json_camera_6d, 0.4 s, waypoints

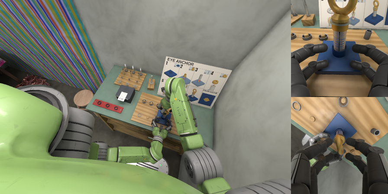R 133 81 731, 0 51 86, 91 -36 20, 25, tips 19 -21 147, 18 21 147, -18 20 146, -18 -20 147. L 126 160 820, 31 -64 70, 95 27 -17, 43, tips 18 30 131, 18 -29 130, -18 -30 130, -18 29 131. Base. Camera 838, 0 -51 -86
{"right": {"position": [0.133, 0.081, 0.731], "rotation": [-0.410, -0.785, 0.464, 0.912, -0.355, 0.205], "gripper": 0.025, "thumb": [0.019, -0.021, 0.147], "index": [0.018, 0.021, 0.147], "middle": [-0.018, 0.020, 0.146], "ring": [-0.018, -0.020, 0.147]}, "left": {"position": [0.126, 0.160, 0.820], "rotation": [0.086, -0.717, -0.692, 0.948, 0.273, -0.165], "gripper": 0.043, "thumb": [0.018, 0.030, 0.131], "index": [0.018, -0.029, 0.130], "middle": [-0.018, -0.030, 0.130], "ring": [-0.018, 0.029, 0.131]}, "base": [0.000, 0.000, 0.000]}

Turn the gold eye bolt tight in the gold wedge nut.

{"right": {"position": [0.133, 0.091, 0.748], "rotation": [-0.648, -0.654, 0.390, 0.762, -0.559, 0.326], "gripper": 0.024, "thumb": [0.019, -0.021, 0.147], "index": [0.018, 0.021, 0.147], "middle": [-0.018, 0.020, 0.146], "ring": [-0.018, -0.020, 0.147]}, "left": {"position": [0.125, 0.161, 0.823], "rotation": [0.086, -0.713, -0.696, 0.948, 0.273, -0.163], "gripper": 0.043, "thumb": [0.018, 0.029, 0.131], "index": [0.018, -0.029, 0.131], "middle": [-0.018, -0.030, 0.131], "ring": [-0.018, 0.030, 0.131]}, "base": [0.000, 0.000, 0.000]}
